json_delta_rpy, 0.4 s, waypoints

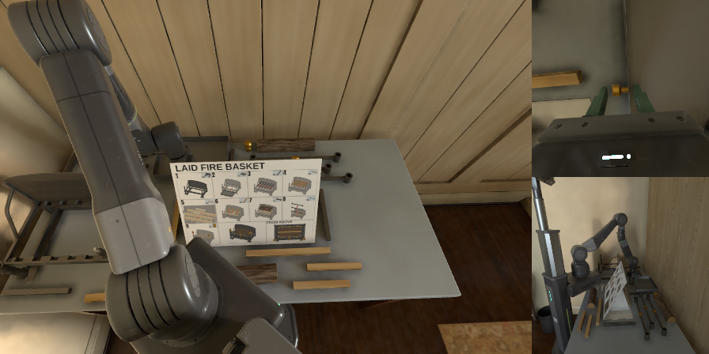R 424 -278 32, -1 0 -100, 66 -76 -1, 45. Base. Camera -124 -57 809, 34 -43 -83, -78 -62 0

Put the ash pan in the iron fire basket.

{"arm": {"position": {"x": 0.2, "y": 0.0, "z": -12.9}, "rotation": {"roll": -0.1, "pitch": -0.1, "yaw": 0.0}}, "base": {"forward": 0.1, "left": 0.2, "turn_left": 0.0}}
